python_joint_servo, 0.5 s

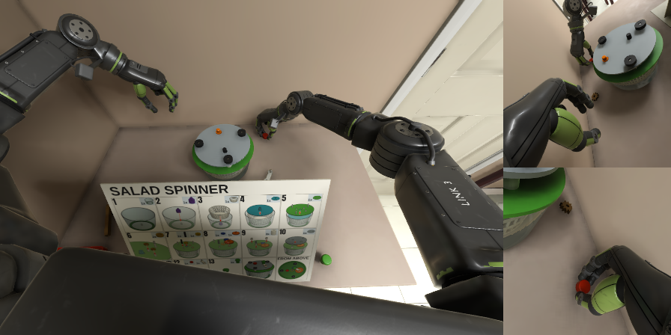R joints 78 6 -99 47 103 -39 -24, 620 36 16, 0 0 -100, 54 84 0, 16, tips 16 30 124, 24 61 125, 6 61 125, -10 40 60, -21 40 54. L joints 83 62 -75 74 116 -78 -60, 521 357 187, 0 0 -100, -36 93 0, 34, tips 15 -22 124, 24 -72 125, 6 -72 125, -10 -40 66, -22 -39 60. Torso joints 404. Base. Head 9 56. Camera 94 13 560, 55 8 -83, 15 -99 0
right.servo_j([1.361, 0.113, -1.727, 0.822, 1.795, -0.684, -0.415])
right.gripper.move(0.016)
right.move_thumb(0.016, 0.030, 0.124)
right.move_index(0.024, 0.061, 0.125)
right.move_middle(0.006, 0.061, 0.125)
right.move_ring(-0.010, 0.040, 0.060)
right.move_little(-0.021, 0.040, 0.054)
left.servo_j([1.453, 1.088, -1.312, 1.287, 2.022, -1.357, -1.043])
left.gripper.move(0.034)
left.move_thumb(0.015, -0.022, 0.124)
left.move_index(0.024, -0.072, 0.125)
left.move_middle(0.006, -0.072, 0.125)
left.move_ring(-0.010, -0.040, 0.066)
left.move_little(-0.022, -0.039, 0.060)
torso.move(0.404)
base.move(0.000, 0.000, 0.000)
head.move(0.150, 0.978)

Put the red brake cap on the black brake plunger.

right.servo_j([1.508, 0.160, -1.704, 0.931, 1.861, -0.812, -0.423])
right.gripper.move(0.002)
right.move_thumb(0.017, 0.043, 0.121)
right.move_index(0.023, 0.054, 0.123)
right.move_middle(0.006, 0.055, 0.123)
right.move_ring(-0.010, 0.041, 0.057)
right.move_little(-0.021, 0.041, 0.052)
left.move_thumb(0.015, -0.022, 0.125)
left.move_little(-0.021, -0.039, 0.060)
